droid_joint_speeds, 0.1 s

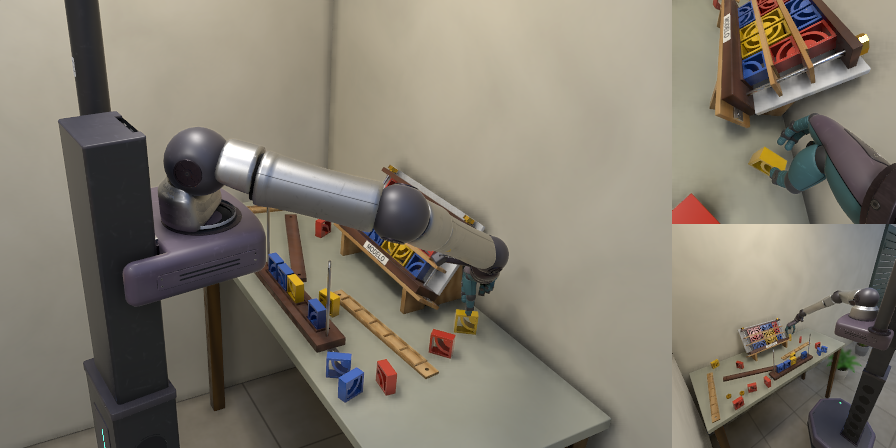R joints 43 100 57 53 -33 34 -71, 678 -93 77, 3 2 -100, 67 74 3, 35, tips 15 22 124, 24 72 126, 6 72 125, -10 40 66, -21 39 59. Torso joints 889. Base. Camera -363 -1013 960, 51 73 -45, 83 -56 4

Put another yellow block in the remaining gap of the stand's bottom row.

[-0.07, 0.16, 0.03, -0.20, 0.02, 0.03, -0.13, 0.65, -0.001, 0.028, 0.000, 0.001, -0.034, 0.001, 0.000, -0.025, 0.000, 0.000, 0.000, 0.000, 0.000, 0.000, 0.000, 0.000, 0.000, 0.000, 0.00]
